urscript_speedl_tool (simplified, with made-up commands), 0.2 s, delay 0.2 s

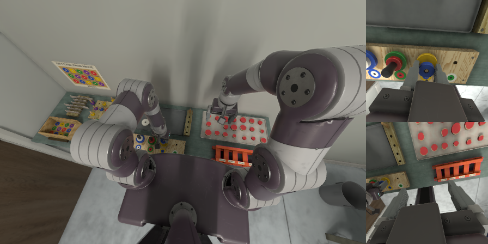R 168 556 317, 0 100 0, 99 0 -16, 94. L -121 798 305, 0 100 -1, 96 0 -27, 36. Base. Camera 875, 0 88 48, 100 0 0

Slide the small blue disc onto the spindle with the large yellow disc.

right: speedl(in_tool([0.000, 0.000, 0.000, 0.00, 0.00, 0.00]), a=5)
right: rq_move(0)
left: speedl(in_tool([-0.002, 0.000, 0.016, 0.00, 0.00, 0.00]), a=5)
left: rq_move(185)
set_base([0.000, 0.000, 0.00])
